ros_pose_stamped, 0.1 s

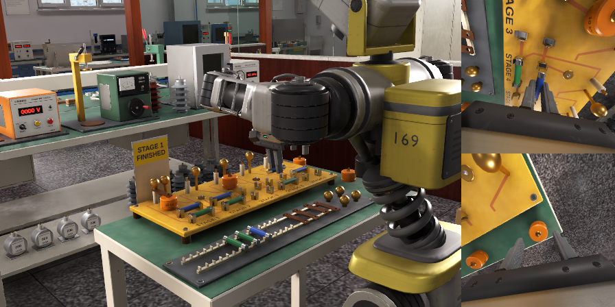R 572 -390 58, 0 0 -100, 97 -25 0, 58. L 453 -150 70, 0 -17 -99, 100 1 0, 13. Base. Camera -460 820 483, 73 -63 -27, -66 -75 -3
right_pose: {position: {x: 0.5716, y: -0.3898, z: 0.0585}, orientation: {x: -0.790, y: -0.613, z: 0.001, w: 0.001}}
right_gripper: {position: 0.0582}
left_pose: {position: {x: 0.4531, y: -0.1497, z: 0.0699}, orientation: {x: 0.702, y: 0.707, z: -0.062, w: 0.060}}
left_gripper: {position: 0.0125}
base: {forward: 0.0000, left: 0.0000, turn_left: 0.000}

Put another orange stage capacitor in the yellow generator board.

right_pose: {position: {x: 0.5715, y: -0.3908, z: 0.0495}, orientation: {x: -0.790, y: -0.613, z: 0.001, w: 0.001}}
left_pose: {position: {x: 0.4531, y: -0.1497, z: 0.0649}, orientation: {x: 0.702, y: 0.707, z: -0.061, w: 0.060}}
left_gripper: {position: 0.0004}
base: {forward: 0.0001, left: 0.0000, turn_left: 0.000}
